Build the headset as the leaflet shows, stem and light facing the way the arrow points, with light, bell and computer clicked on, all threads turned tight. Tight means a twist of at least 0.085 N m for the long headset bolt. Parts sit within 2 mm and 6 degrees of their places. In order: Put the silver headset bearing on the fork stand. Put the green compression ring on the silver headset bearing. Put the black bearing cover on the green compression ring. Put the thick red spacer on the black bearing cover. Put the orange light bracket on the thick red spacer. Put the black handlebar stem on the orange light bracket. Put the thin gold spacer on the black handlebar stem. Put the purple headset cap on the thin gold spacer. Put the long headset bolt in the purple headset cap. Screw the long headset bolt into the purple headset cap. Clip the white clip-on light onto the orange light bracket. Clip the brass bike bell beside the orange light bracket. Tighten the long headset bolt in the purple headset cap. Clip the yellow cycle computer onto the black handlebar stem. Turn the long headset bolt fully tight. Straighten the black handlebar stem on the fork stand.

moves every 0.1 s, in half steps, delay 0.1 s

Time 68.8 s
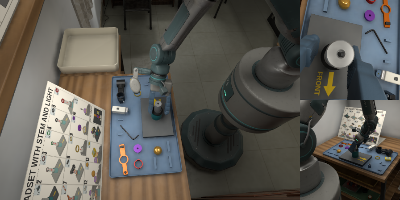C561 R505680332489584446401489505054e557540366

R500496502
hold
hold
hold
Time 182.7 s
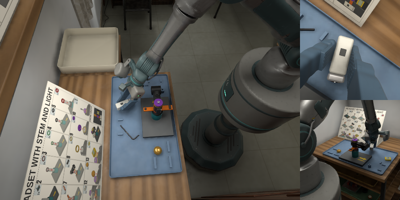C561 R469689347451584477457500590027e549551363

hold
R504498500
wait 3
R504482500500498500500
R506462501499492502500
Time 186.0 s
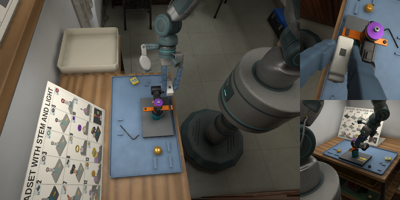C561 R520662350506585447400501492027e570527376

R506498468
R507498452500498502500
R508498444500498502500
R509498443500496502500
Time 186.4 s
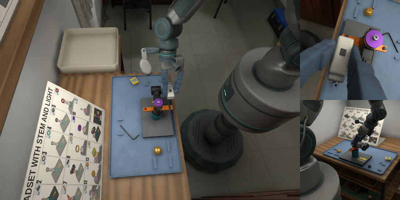C561 R521662343506585447401501490027e571527371

R509502445
R506514462500498500500
R504524482
R502528496
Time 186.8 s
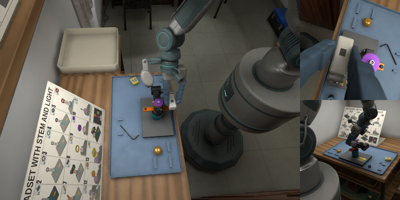C561 R522664333507585448401501488027e568528366

R502526500
R502520502
R502512502
R504506500
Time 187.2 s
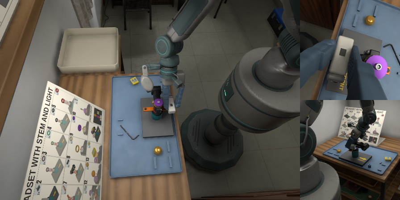C561 R522669333507585448401501488027e565531366

hold
hold
R502506500
R502508500
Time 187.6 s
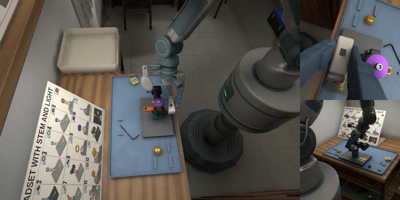C561 R522669332507585447401501488027e565531366

R502514498
R502520496
R504522496
R504524496
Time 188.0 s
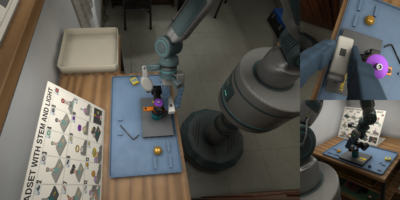C561 R522670332507584447401501488027e564532366

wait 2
R504520496
R504516496
R504510498
R504504500
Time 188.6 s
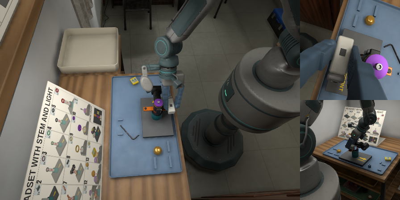C561 R522670332507585447401501488027e565532366

R504498500
R504496502
R504494502
hold
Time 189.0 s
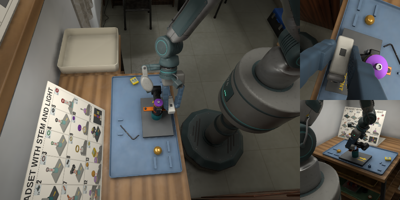C561 R522669333507585448401501488027e566531366

hold
hold
R500500500
R500502500
R500502498
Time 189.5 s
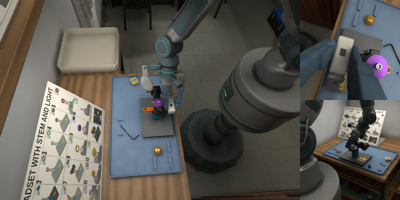C561 R522669333507585448401501488027e565531366

R502500496
R504500498
R506500501
R506500503
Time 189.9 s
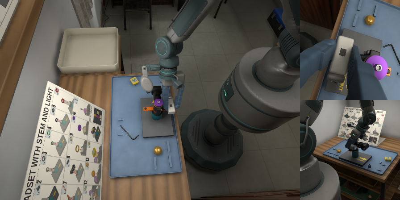C561 R522670332507585448401501488027e565531366

R502498504
R500498504
R498498502
R500498500
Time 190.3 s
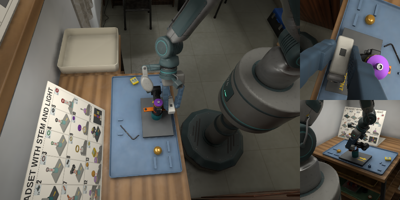C561 R522670333507585448401501488027e565531366

hold
R504498500
R504498502
hold
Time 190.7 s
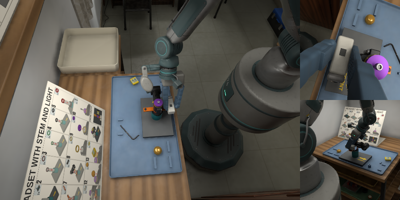C561 R522670333507585448401501488027e565531366

hold
R502498502
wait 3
R504498502
hold
hold
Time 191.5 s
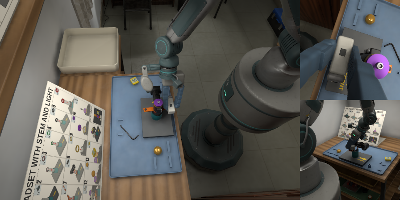C561 R522670333507585448401501488027e565531366

hold
R502498498500502500500
R502500496500506500500
hold
hold
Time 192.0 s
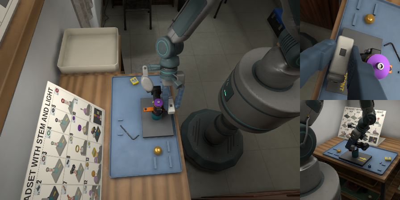C561 R522670333505585447400500491027e565531366

hold
R504502498
R504506498
R502510496
R502514496
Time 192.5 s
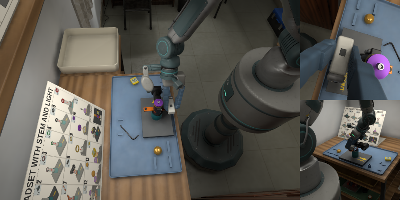C561 R522671332505585447400500491027e565532366

R502516496
R502518494
hold
hold
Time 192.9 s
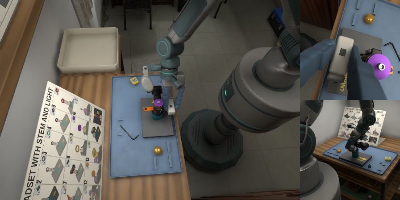C561 R522671332505585447400500491027e564532366

R502512496
R502506498
R502500500
R504496500
R504494500
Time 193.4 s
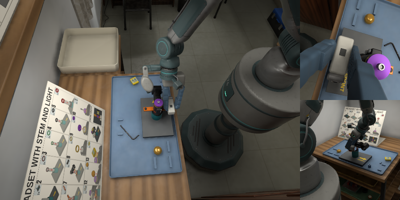C561 R522671332506585447400501491027e565531366

hold
hold
hold
hold
R502494500
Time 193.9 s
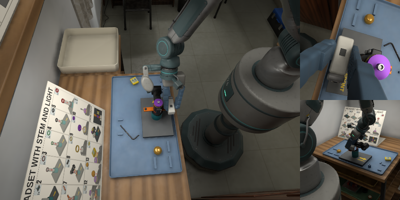C561 R522670332505585447400501491027e565531366

hold
hold
R502498502
R502500502
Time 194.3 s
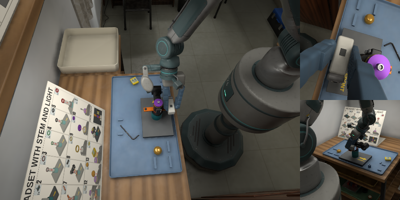C561 R522670332506585447400501491027e565531366

hold
hold
R502504500
R502508498
R502512498
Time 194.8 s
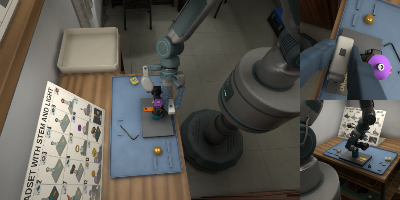C561 R522670332505585447400500491027e565531366

R502518496
R503522494
R503524494
R503524494
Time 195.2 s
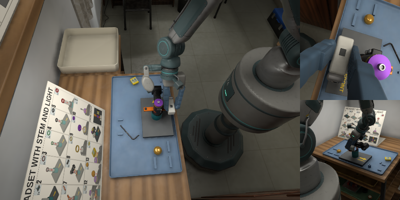C561 R522671332504584446400499491027e564532366

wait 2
R502520496
R502516496
R502508498
R502502500
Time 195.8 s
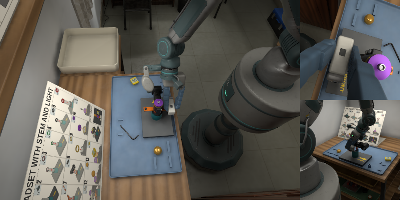C561 R522671332505584447400500491027e564532366

R502498500
R502494502
hold
hold
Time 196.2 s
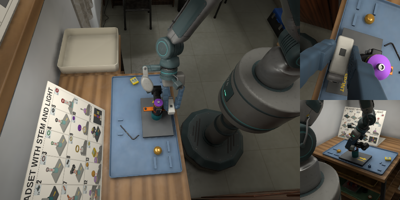C561 R522671332506585447400501491027e565532366

R504494500
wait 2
R502496502
R502498502500500502510
R502498502500500502507
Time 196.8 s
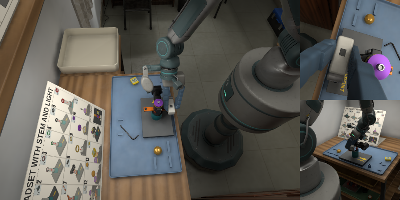C561 R522671332506585447400501491027e565531366

hold
hold
hold
R502498500
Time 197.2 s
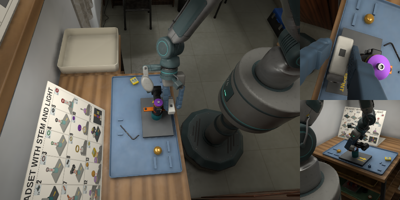C561 R522671332505585447400500491034e565531366

hold
hold
R502482500
R502464500
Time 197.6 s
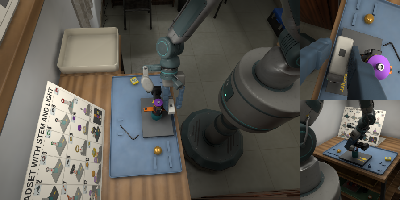C561 R522670332505585447400500491034e566531366

R504442500
R502432496500498500507
R493452469500494502500
R484484436498488504500
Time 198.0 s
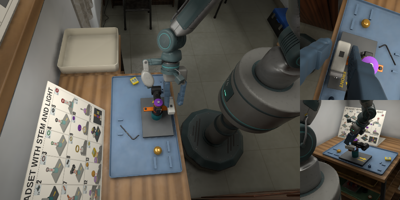C561 R522659331505585448401500490036e573525365

R477516413495482506500
R475532405495478505500
R478540406495476507500
R480546408494476509500
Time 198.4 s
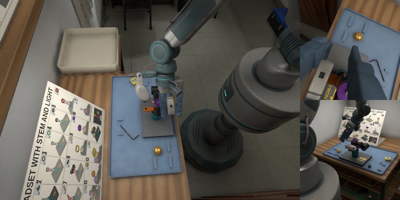C561 R516663313510584447403496476041e565532354

R481554414493476510500
R480560419492476510500
R483570432492478507500
R488572448493482505500
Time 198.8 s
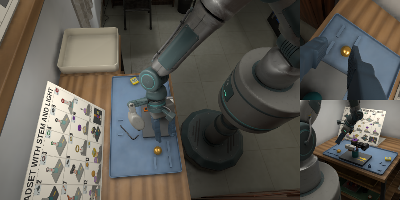C561 R512675295515582445409490460041e555545344

R495560471495490504500
R500540490498496503500
R503518500
hold
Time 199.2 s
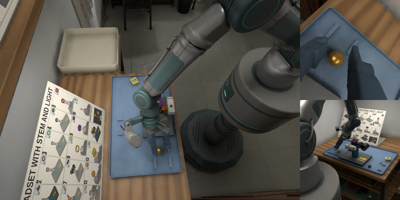C561 R511687289517581445413487453041e551554341

hold
hold
R499510502
R496522502
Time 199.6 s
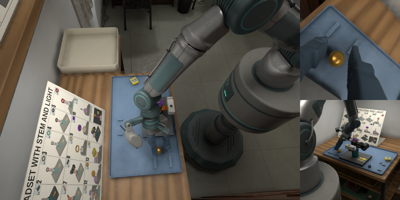C561 R511687289517581444412487454041e550554341

R496532502
R499534502
R503528502
R506516502
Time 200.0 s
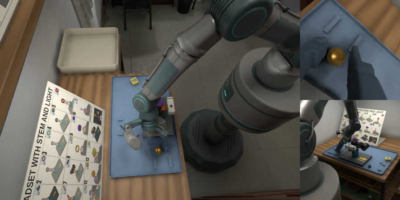C561 R510695290517581444412487454041e547560340

R505504504
R503500502
hold
R502498501500500500482
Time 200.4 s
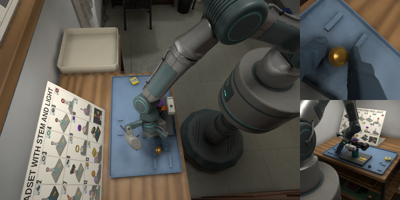C561 R510696290517581444412487454041e547561340

hold
hold
hold
hold
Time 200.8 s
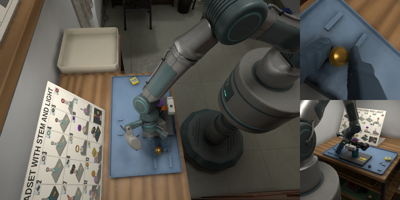C561 R510696290517581444412487454034e547561340

hold
R503494500
R503484500
R503474502
R503468502
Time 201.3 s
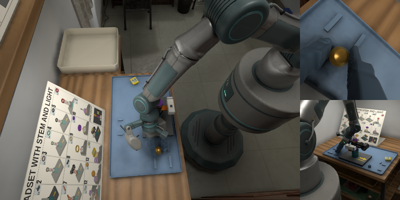C561 R510694290517581444412487454034e548559340

R503468502
hold
R502490501
hold
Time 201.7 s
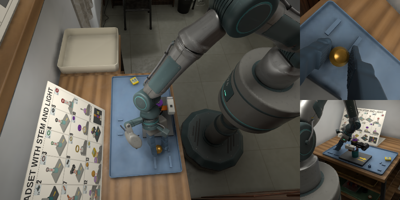C561 R510690290517581444412487454034e549556341

hold
R503484502498498499500
R500468507498492499500
R490446523499478502500
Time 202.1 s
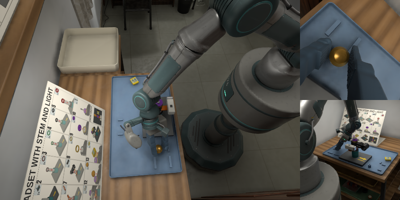C561 R510686291520581445415487450034e550555341

R482434542499462502500
R474434560500450500500
R469442572501442499500
R468452579502438499500
